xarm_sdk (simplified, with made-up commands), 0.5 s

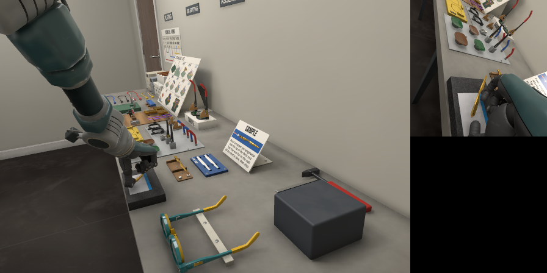R 372 -221 26, 6 4 -100, 79 60 7, 22, tips 17 22 107, 16 74 109, 6 43 74, -10 40 65, -21 39 59. Base. Camera 130 -868 382, 55 76 -35, 79 -61 -7
arm.set_servo_cartesian([372.1, -220.9, 25.8, 176.0, 0.1, 127.3])
arm.set_gripper_position(192)
arm.move_thumb(16.6, 21.9, 106.8)
arm.move_index(16.2, 73.7, 108.6)
arm.move_middle(6.3, 43.4, 74.1)
arm.move_ring(-10.2, 40.5, 64.6)
arm.move_little(-21.5, 38.7, 58.5)
base.move(0.0, 0.0, 0.0)

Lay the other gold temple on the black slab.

arm.set_servo_cartesian([372.4, -220.4, 39.2, 176.0, 0.1, 127.2])
arm.set_gripper_position(162)
arm.move_thumb(16.6, 24.0, 106.9)
arm.move_index(16.3, 70.8, 108.3)
arm.move_middle(5.7, 43.2, 73.7)
arm.move_ring(-10.2, 40.5, 66.1)
arm.move_little(-20.6, 38.4, 59.6)
base.move(0.1, 0.1, 0.0)
